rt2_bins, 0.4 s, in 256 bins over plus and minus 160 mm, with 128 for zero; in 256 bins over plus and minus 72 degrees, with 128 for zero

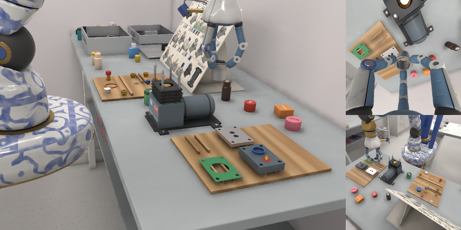R 527 -52 181, 2 -1 -100, 87 49 1, 35, tips 0 -25 146, 22 13 146, -22 13 146. Base. Camera 167 -825 406, 28 87 -40, 96 -29 3

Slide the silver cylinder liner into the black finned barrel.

0 73 164 161 128 128 134 218 128 128 128 128 128 128 128 128 128 128 128 128
